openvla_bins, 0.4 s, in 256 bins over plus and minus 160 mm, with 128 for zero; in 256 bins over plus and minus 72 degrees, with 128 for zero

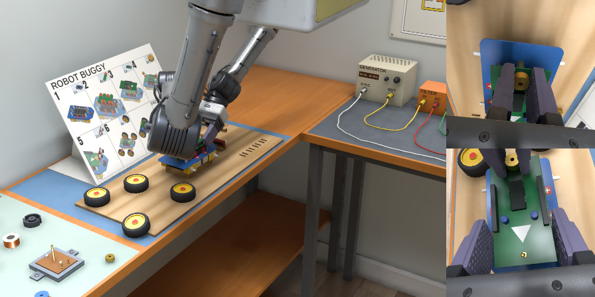R -74 -34 1726, -45 82 -36, -83 -24 50, 63. L -125 -5 1656, 1 90 44, -80 -26 55, 17. Base. Camera 1672, -1 -90 -44

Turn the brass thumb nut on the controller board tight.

128 128 128 128 128 128 129 128 128 128 129 201 164 0 128 128 128
